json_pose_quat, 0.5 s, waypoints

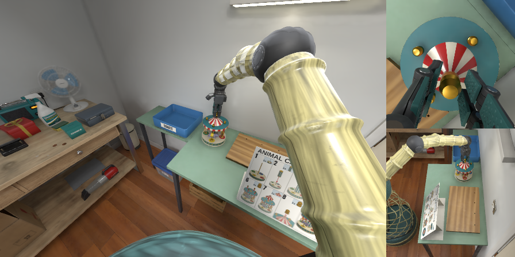R 920 73 239, 1 0 -100, 98 21 1, 35. Camera 133 23 712, 76 21 -62, 27 -96 0
{"arm": {"position": [0.920, 0.073, 0.239], "rotation": [0.002, 0.629, 0.778, 0.003], "gripper": 0.035}}

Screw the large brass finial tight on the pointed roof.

{"arm": {"position": [0.921, 0.072, 0.239], "rotation": [0.000, 0.251, 0.968, 0.003]}}
